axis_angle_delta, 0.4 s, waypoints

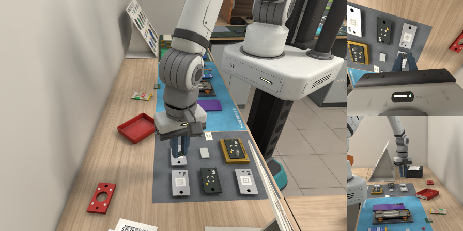R 570 161 866, 0 0 -100, 97 -24 0, 15. Base. Camera 800 463 1261, -46 -66 -60, -82 58 0

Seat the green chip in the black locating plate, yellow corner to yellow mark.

position: -4.4 0.7 0.0; rotation: 0.00 0.00 -1.00 30.3; gripper: 1.1
base: 0.0 0.0 0.0
